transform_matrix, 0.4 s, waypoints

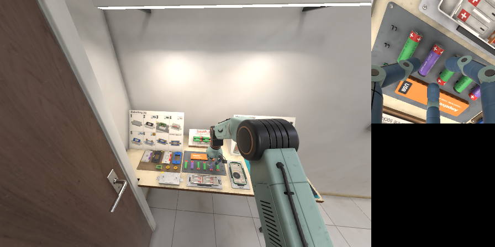R 566 58 64, -1 0 -100, 3 100 0, 37, tips 0 -27 147, 23 13 147, -23 13 147. Base. Camera 59 213 737, 81 2 -58, 3 -100 0
matrix: -0.999 0.035 -0.006 0.566 0.035 0.999 0.004 0.058 0.006 0.003 -1.000 0.064; gripper: 0.037; thumb: 0.000 -0.027 0.147; index: 0.023 0.013 0.147; middle: -0.023 0.013 0.147
base: 0.000 0.000 0.000

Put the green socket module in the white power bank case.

matrix: -1.000 0.012 0.005 0.643 0.012 1.000 0.009 0.000 -0.005 0.009 -1.000 0.049; middle: -0.023 0.014 0.147
